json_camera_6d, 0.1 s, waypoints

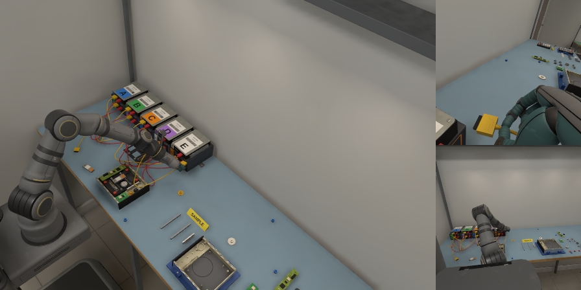R -158 93 1451, 29 34 90, 71 56 -44, 0, tips 15 32 91, 16 42 92, 6 38 53. Base. Camera 1203, 10 -69 -72
{"arm": {"position": [-0.158, 0.093, 1.451], "rotation": [0.647, -0.758, 0.080, 0.706, 0.557, -0.438], "gripper": 0.000, "thumb": [0.015, 0.032, 0.091], "index": [0.016, 0.042, 0.092], "middle": [0.006, 0.038, 0.053]}, "base": [0.000, 0.000, 0.000]}

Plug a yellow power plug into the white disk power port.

{"arm": {"position": [-0.186, 0.056, 1.448], "rotation": [0.579, -0.812, 0.076, 0.767, 0.512, -0.387], "gripper": 0.001, "thumb": [0.016, 0.041, 0.085], "index": [0.018, 0.034, 0.085], "middle": [0.006, 0.038, 0.053]}, "base": [0.000, 0.000, 0.000]}
